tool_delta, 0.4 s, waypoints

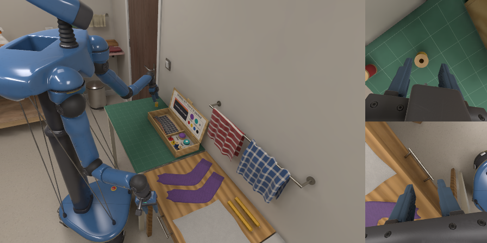R -54 1016 593, 26 97 1, -97 26 -3, 40. L -138 1026 1669, 25 96 -7, -25 0 -97, 49. Base. Camera 1108, 6 60 80, 99 -10 0

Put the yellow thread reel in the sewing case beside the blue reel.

R500500500 L494491503501500500500 B500500500
